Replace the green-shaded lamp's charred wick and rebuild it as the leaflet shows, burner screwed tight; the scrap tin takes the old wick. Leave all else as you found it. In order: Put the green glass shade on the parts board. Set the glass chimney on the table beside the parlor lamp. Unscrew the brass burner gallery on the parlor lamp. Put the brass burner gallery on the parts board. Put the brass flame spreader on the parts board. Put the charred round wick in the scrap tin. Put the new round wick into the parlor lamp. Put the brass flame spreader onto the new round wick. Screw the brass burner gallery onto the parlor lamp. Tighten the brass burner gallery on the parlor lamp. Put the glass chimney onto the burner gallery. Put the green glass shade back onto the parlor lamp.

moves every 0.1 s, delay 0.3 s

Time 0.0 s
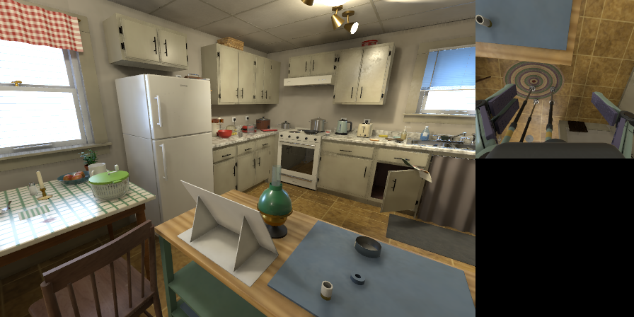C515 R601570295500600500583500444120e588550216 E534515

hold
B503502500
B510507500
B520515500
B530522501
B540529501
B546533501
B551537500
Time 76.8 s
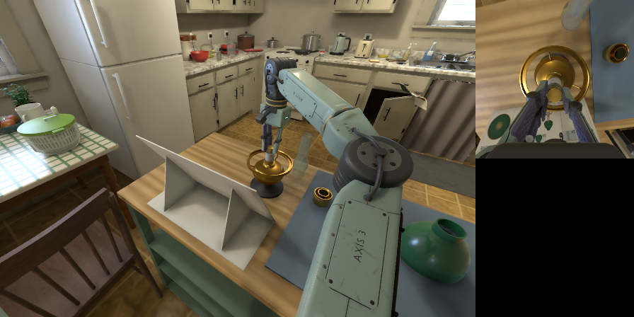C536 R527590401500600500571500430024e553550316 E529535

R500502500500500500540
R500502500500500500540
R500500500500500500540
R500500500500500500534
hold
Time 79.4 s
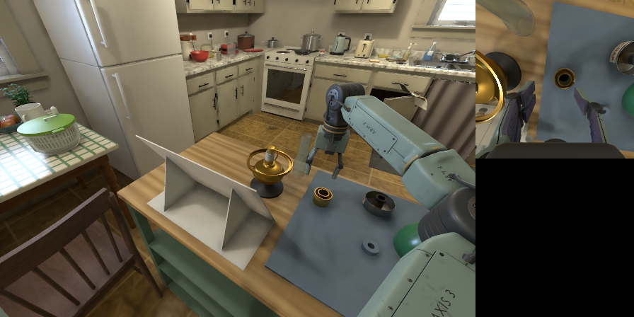C536 R571607379500600500592500461069e581559292 E529535

R502505499
hold
hold
R500507500
R500516500
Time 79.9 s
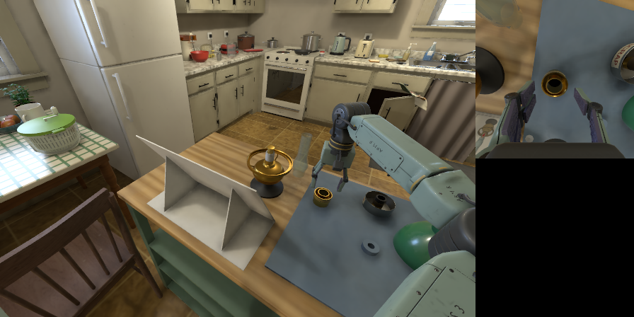C536 R573612378500600500593500464069e584563289 E529535

R500525500
R500528501
R500524500
R500516500
R500507500
R500503500
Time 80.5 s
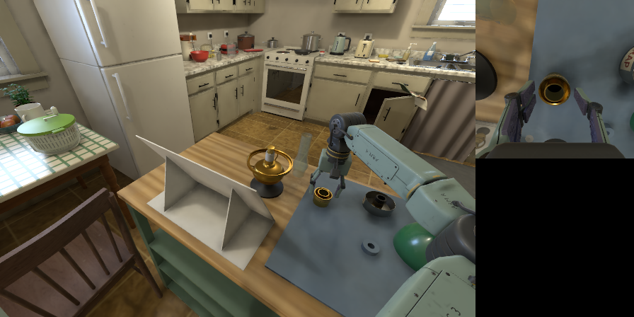C536 R573623378500600500593500464069e585568289 E529535

hold
hold
R500500500500500500476
hold
hold
hold
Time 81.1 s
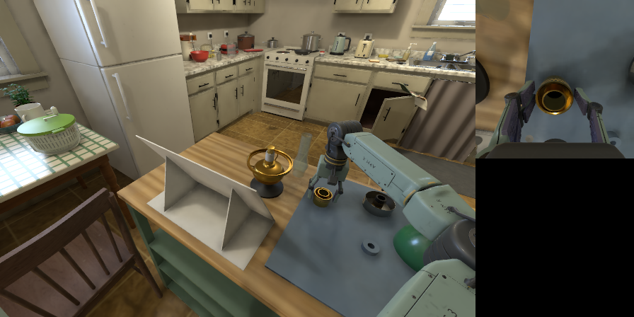C536 R573626378500600500593500464069e585569289 E529535

hold
hold
hold
hold
R500498500
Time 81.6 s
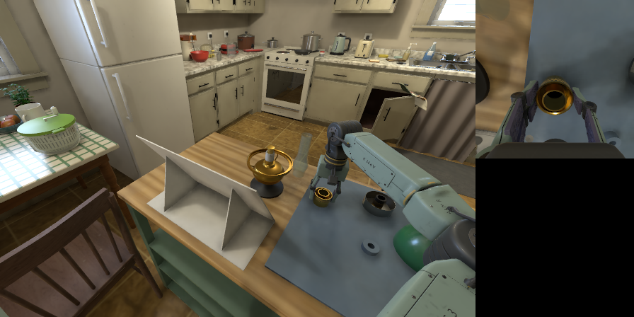C536 R573626378500600500593500464057e585569289 E529535

R499488500
R498476501
R492461504500498500500
R486453507500496500500
R480450510500495499500
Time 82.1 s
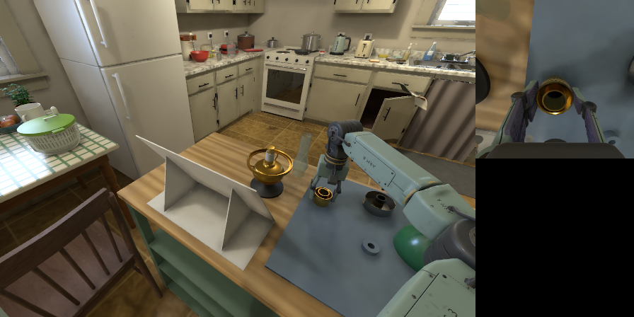C536 R573623378500600500593500464057e584567289 E529535

R476452512500494499500
R471455514500493500500
R468458516500492500500
R466462517500491500500
R462464518500490500500
